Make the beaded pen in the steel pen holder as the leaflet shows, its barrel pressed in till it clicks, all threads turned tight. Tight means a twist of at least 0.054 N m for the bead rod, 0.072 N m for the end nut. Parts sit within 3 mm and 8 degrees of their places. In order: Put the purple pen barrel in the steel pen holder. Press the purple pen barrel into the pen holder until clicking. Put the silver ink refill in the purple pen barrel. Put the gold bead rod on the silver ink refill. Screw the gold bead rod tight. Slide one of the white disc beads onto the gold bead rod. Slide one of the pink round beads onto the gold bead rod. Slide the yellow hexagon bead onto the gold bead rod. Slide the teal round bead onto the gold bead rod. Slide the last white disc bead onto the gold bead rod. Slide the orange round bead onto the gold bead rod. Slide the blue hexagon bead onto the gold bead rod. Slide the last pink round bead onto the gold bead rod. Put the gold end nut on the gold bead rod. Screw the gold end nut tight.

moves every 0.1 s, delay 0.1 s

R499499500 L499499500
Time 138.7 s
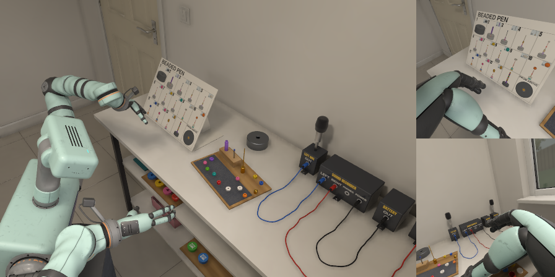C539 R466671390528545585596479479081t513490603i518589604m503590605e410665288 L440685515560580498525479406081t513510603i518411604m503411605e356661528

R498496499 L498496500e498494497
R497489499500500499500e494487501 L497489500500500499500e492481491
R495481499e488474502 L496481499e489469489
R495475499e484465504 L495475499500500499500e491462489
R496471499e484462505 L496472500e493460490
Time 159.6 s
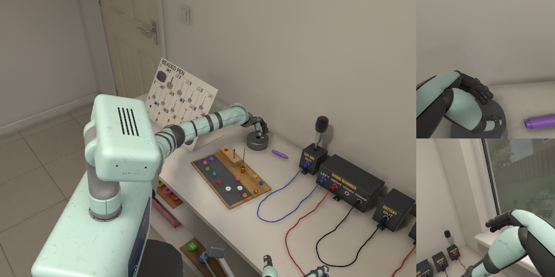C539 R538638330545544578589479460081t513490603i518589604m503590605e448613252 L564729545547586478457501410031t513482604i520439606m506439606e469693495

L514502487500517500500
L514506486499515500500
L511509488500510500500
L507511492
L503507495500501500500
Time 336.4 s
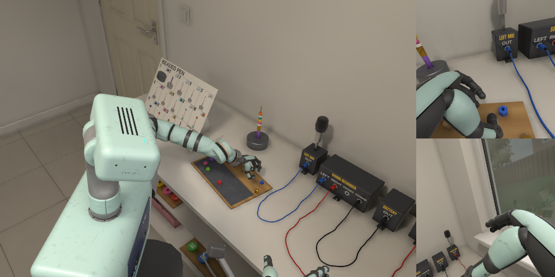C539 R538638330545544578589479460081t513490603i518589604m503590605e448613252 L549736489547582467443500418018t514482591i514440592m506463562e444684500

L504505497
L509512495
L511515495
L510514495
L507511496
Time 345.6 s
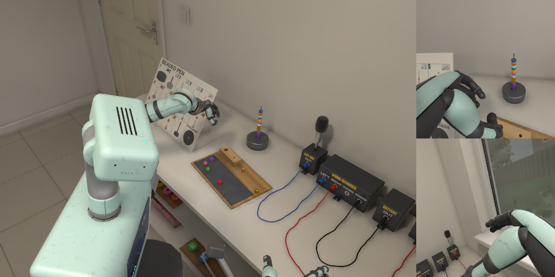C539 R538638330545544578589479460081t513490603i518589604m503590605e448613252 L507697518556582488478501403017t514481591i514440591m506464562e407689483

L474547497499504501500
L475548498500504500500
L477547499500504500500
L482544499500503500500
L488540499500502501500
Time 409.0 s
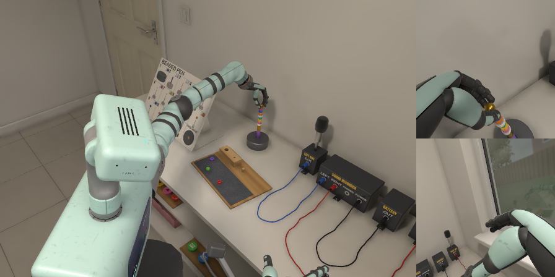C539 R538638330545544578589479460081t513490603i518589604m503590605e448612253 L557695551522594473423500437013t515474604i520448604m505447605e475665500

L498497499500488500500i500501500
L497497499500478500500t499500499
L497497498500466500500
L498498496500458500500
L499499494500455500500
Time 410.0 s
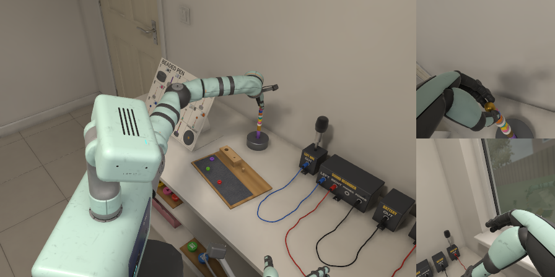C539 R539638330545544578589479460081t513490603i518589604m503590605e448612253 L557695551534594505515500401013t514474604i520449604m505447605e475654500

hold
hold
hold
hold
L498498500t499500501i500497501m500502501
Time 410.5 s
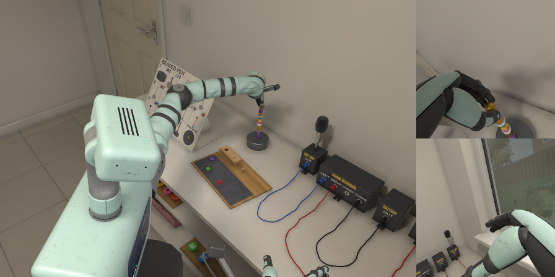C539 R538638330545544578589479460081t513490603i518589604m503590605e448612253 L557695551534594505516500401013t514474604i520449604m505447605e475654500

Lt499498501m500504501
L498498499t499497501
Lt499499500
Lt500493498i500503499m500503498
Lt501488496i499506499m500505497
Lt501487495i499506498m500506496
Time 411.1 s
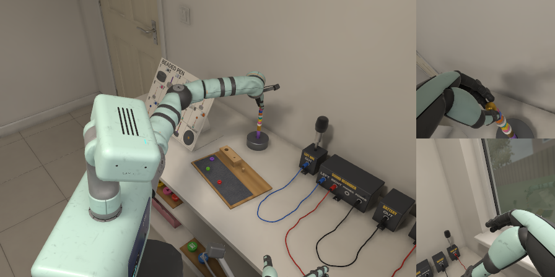C539 R538638330545544578589479460081t513490603i518589604m503590605e448612253 L557695551534594505516500401011t513472605i520448605m505449606e475654500

Lt501487496i499505499m499508497
L498498500500503500500t501485495i499506499m499509497
L497499501500520500500
L498499501499539500500i499505498
L499499501500549500500t500483493i499506497e484494502
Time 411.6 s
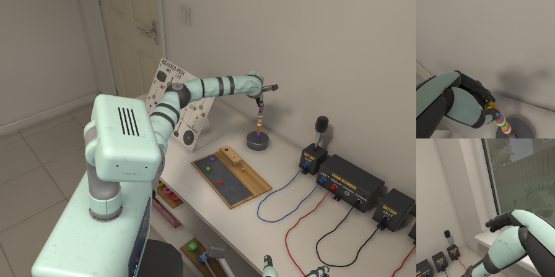C539 R539638330545544578589479460081t513490603i518589604m503590605e448612253 L557695551533594498495499400008t514471604i519450605m505451605e470648500

L500497504500552499500
L500498503500538498500t500493498i500503500m500504499
L501499499500518498500t500501500i500500501m500500499
Lt500501500i500499500m500499500
Lt499501500i500498500m500497500
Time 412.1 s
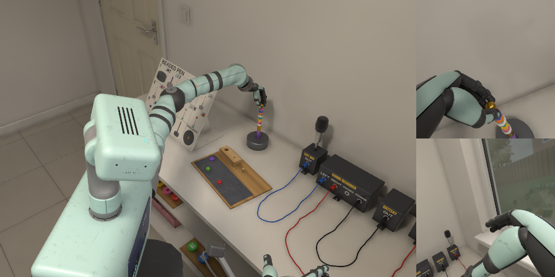C539 R538638330545544578589479460081t513490603i518589604m503590605e448612253 L557695552527594478437500422010t516473605i520449606m505451605e469658502

Lt499501500i500497500m500497501
Lt499502500m500497500
Li500499500m500498500
Lm500498500
Lt499501500
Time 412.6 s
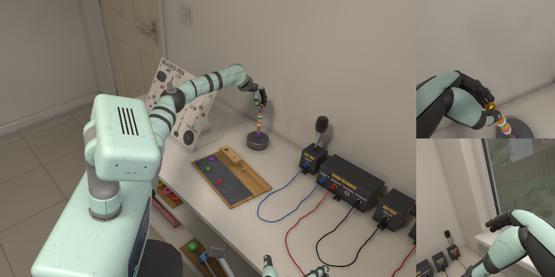C539 R538638330545544578589479460081t513490603i518589604m503590605e448612253 L557695552527594478437500422016t515475605i520446605m505446605e469658502

hold
L498497499500491500500t498501500i500499500
L498497498500480500500
L498497496501468500500
L497499495500457501500e510473493
L497499496500456500500e515503498
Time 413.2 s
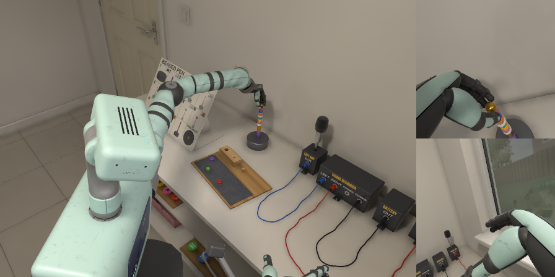C539 R538638330545544578589479460081t513490603i518589604m503590605e448612253 L557695551532594489470499405018t513476605i520445605m505446605e470647500

L499496499501463499500
L500497499500476500500t500494500i500505500m501505500
L500498498500489500500
Lt500494500i500505500m500505500
Lt501495498i500502499m500502499
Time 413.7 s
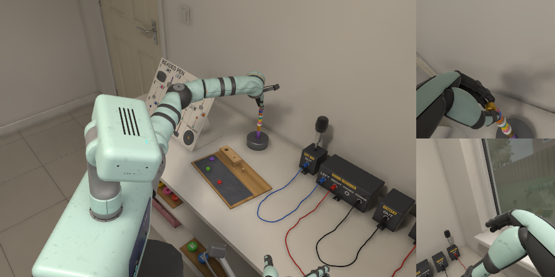C539 R539638330545545578589479460081t513490603i518589604m503590605e448613253 L557695551534594506517500401011t513473605i520449606m506449606e475653500

Lt501487495i499505498m499505497
Lt502481492i499508496m499509495
Lt501485494i499506497m499507496
Li499507498m500508497
L497498500500511500500m500507497
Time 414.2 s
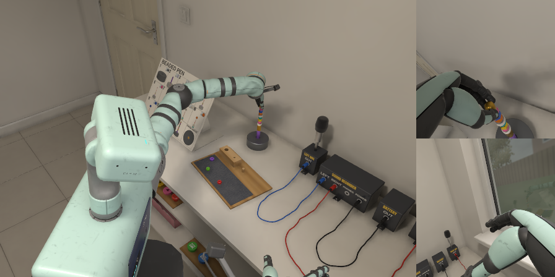C539 R539638330545544578589479460081t513490603i518589604m503590605e448613253 L557695551534594506516500401008t513471604i520450604m505450605e475653500

L497499501499532500500
L499498500499547500500t502483494i499508497m500508497
L500496502500551499500t501481493i498509497m500508497e487519506
L500497504501545498500t500487496i499506498m500506498
L500499501500527498500t500497499i499502499m500501499
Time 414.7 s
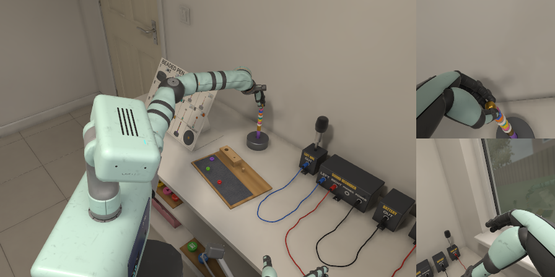C539 R538638330545544578589479460081t513490603i518589604m503590605e448612253 L557695551529594483451499413008t515471604i520450605m505451605e468656501

L499498498t499500500i500499500m500498500
Lt498501499i500498500m500497500
Lt499501499i500498500m500497500
Li500498500
Lt499501500
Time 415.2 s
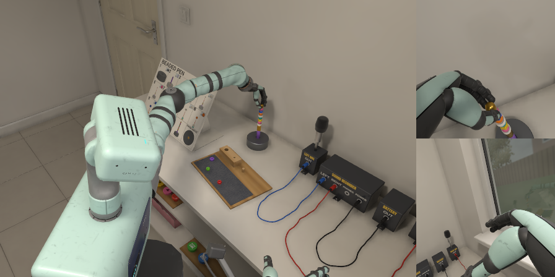C539 R538638330545544578589479460081t513490603i518589604m503590605e448612253 L557695551527594478438500422013t514474604i520448605m505448604e469658502

hold
L498498499501497500500
L498497498501486500500
L498496497500474500500
L498498495499462501500e508467493
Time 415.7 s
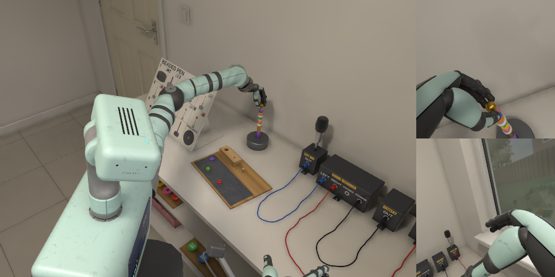C539 R538638330545544578589479460081t513490603i518589604m503590605e448613253 L557695552530594483450500413015t514475604i520447605m505448604e467651501

L498499496499455501500i500499500e514490495
L498497498501460499500m500499500e515513500
L500497498501469499500t499498500i500503500m500501501
L499498498500483500500t499496500i500505500m500503501
L499497498500494500500i500505500m500504500
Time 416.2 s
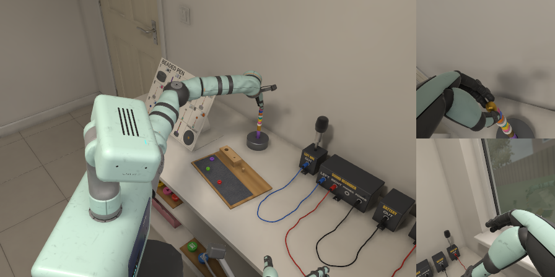C539 R539638330545544578589479460081t513490603i518589604m503590605e448612253 L557695551534594505514500401014t513474604i520448605m505448605e474653500

Lt500501500i500501500m500501500
Lt501492497i499503498m500503498
Lt502483494i498507497m500507497
L499498499t502478491i498510496m499509495
Lt502480492
L498498499500504500500i498510496m499509496
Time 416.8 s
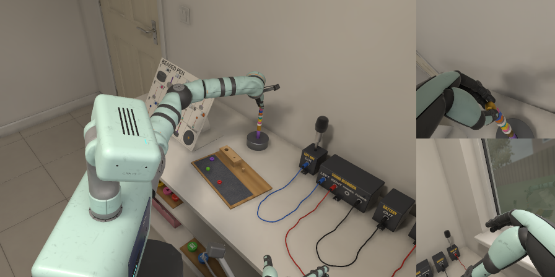C539 R538638330545544578589479460081t513490603i518589604m503590605e448613253 L557695551534594505516500401008t513471603i520451605m505450604e475653500

L497499501500521500500
L497499501499540500500e484468497
L500498500500550500500e484496502
L500497503501551499500t499482493i499510497m500506498
L499498503500537498500t499492498i500505499m500503499
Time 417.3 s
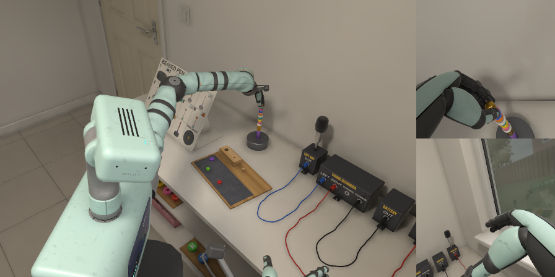C539 R538638330545544578589479460081t513490603i518589604m503590605e448612253 L557695551529594486458499409007t515470604i519450605m504451604e468653501

L500498500500517498500t499501500i500501500m500500499
L499498498t499501500i499499500m500498500
L499498498500500500500t498501499i499498499m500497500
Li500498499
Li500498500
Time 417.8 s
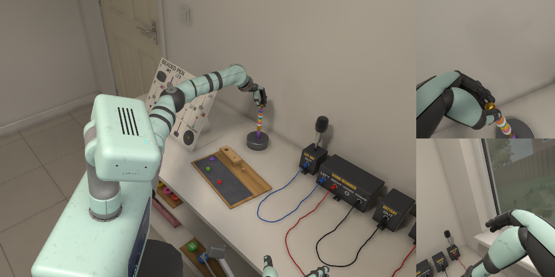C539 R538638330545544578589479460081t513490603i518589604m503590605e448612253 L557695551527594479438500422012t516474604i519449605m504450604e469658502

L498498499500492500500t499500500
L497497498500480500500
L498497496500467500500
L498499495499457501500e511478494
L497498496500456500500e514506499
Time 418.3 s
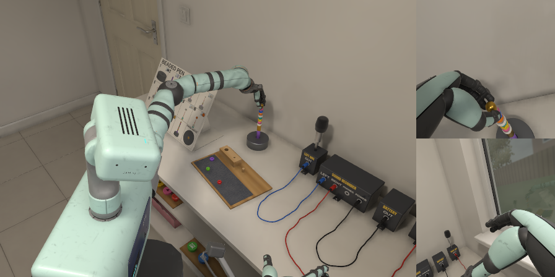C539 R538638330545544578589479460081t513490603i518589604m503590605e448612253 L557695551532594489470499405013t515474604i519447605m504449604e470647500

L499496498501464499500
L500497498501476500500t498498501i501504501m501502502
L500498498500489500500
Lt499502500i500505500m501500501
Lt501494498i499503498m500501498
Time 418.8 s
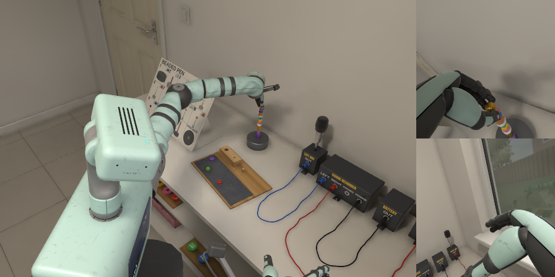C539 R539638330545544578589479460081t513490603i518589604m503590605e448612253 L557695551534594505517500401012t513474605i520450606m505450606e475653500

Lt501486495i499504497m500505497
hold
Lt501486495i499506497m500506497
Lt501487496i499506498
L497498500500511500500
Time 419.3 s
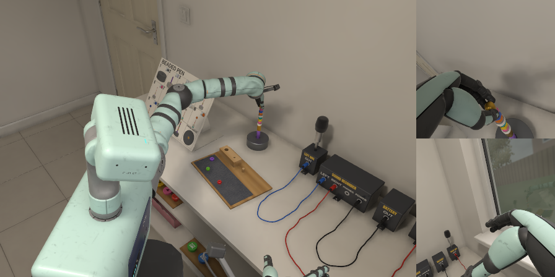C539 R538638330545544578589479460081t513490603i518589604m503590605e448612253 L557695551534594505516500401009t514471604i520450604m505450604e475654500

L497499501500532500500
L499499500499547500500t501486495m500506497e483477498
L499496502500553500500t499484494i499507498m500507497
L500497504501546498500t499483493i498509497m500508497
L501498501500525498500i498510496m500507497
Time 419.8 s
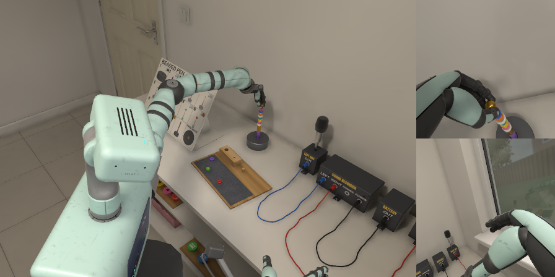C539 R538638330545544578589479460081t513490603i518589604m503590605e448612253 L556695552528594480443499418007t517470604i520449605m505452603e469654501

L500497498500508499500t496487495i498508497m500504498
Lt497484493
L499497498501500500500t497482493i498509497m500505498
Lt498481492m500506497
hold
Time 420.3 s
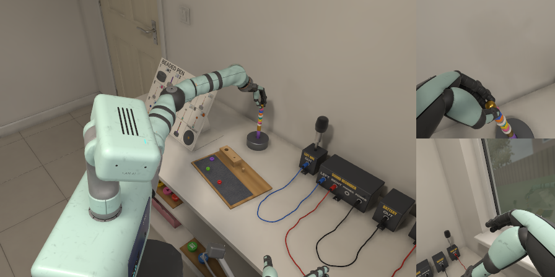C539 R538638330545544578589479460081t513490603i518589604m503590605e448612253 L557695551527594479438500422007t516471604i519450605m505452603e469657501

Lt499489496i499506498m500504498
Lt500498500i500501500m500501500
Lt500501500i500499500m500499500
Lt500501500i500498500m500498500
Lt500501500i500498500m500497500
hold
L498498499500496500500t500500499
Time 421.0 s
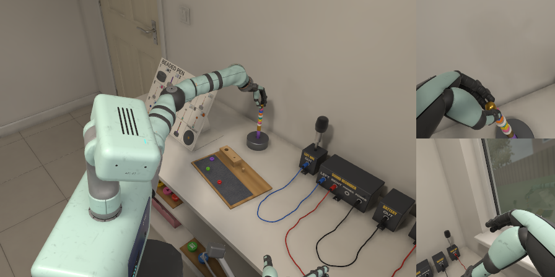C539 R538638330545544578589479460081t513490603i518589604m503590605e448612253 L557695551527594479438500422013t516474604i520447605m505449604e469657501

L497497498500485500500
L498496497500472500500
L498498495499460501500e508470492
L497499495500454500500e512500498
L498497498501459499500
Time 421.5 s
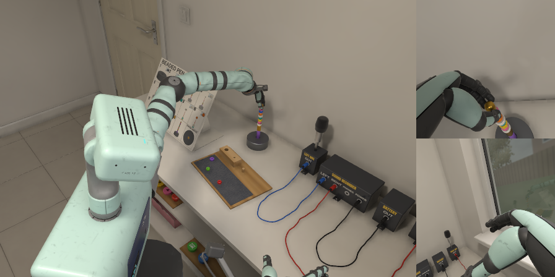C539 R538638330545544578589479460081t513490603i518589604m503590605e448612253 L556695551533594496489499401013t516474603i520447605m505448604e471647500

L500497499501471500500t497499501i500504500m500497501
L500498498500486500500i500505500
L499498498500496500500t497502501i500503500
Lt500493498i500503498m500504499
Lt501484494i499507497m500509497
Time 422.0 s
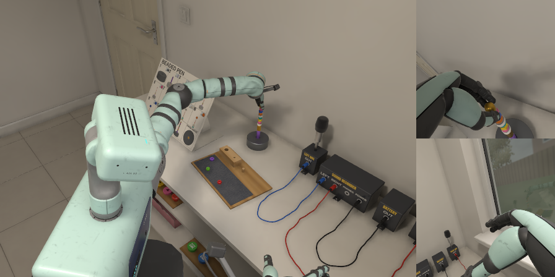C539 R538638330545544578589479460081t513490603i518589604m503590605e448612253 L557695551534594505516500401012t513474604i520451605m505447605e475653500

Lt501488496i499505498m500507498
Li499506498m500504499
Lt501488496i498507497m500505498
L498498499500506500500t501486495i498508497m500506498
L497499501499525500500
L498499501499543500500t501485495i499509497m500506498e484469497
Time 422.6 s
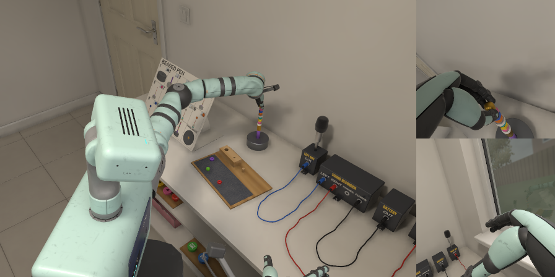C539 R539638330545544578589479460081t513490603i518589604m503590605e448612253 L557695551534594502507499400008t513471603i519451605m505450604e472649500

Re502502499 L500497501500551499500t500482493i499510496m500506497e485502503
L500496503501549498500t499479491i498513495m500507497
L499498503501533498500t498479490m499510495
L499498499500514499500m499509496
Lt495479490i498509496m500507497
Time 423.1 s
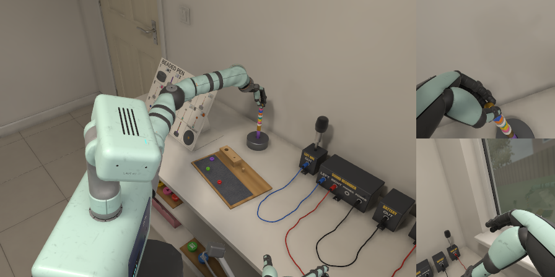C539 R539638331545545578589479460081t513490603i518589604m503590605e448613252 L557696552527594479438500421004t519470603i520454604m504452602e469657501

hold
Lt494480490
L498497499t497484493i498508497m500507497
Lt498494498i499503499m500503499
Lt500501500i500500499m499500500
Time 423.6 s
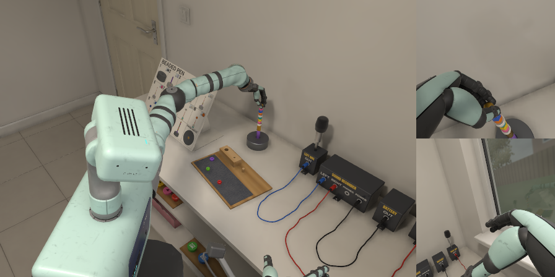C539 R538638330545544578589479460081t513490603i518589604m503590605e448613252 L557695551526594479438500422006t518470603i520453604m505451603e469657501

Li500499500m500499500
Lt499501500i500499500m500498500
Li500499500m500497500
L498498499500499500500
L498497499500489500500t499500499
L497496498500477500500
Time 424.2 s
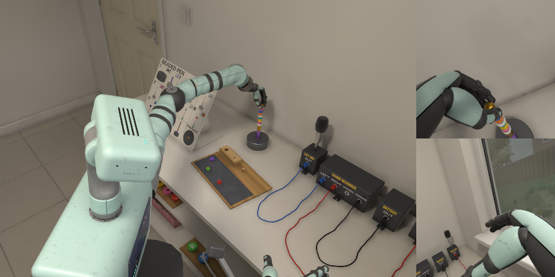C539 R538638330545544578589479460081t513490603i518589604m503590605e448613252 L557695552527594479440499420011t518473604i520450605m504448603e468655501

L498498495500465500500m500502500e504466494
L497499495500455500500e511486496
L497497497500457500500e515512500
L499497498501466499500t495503502i500498501m501496502
L500498498501480500500t495502501i500499500m501497502
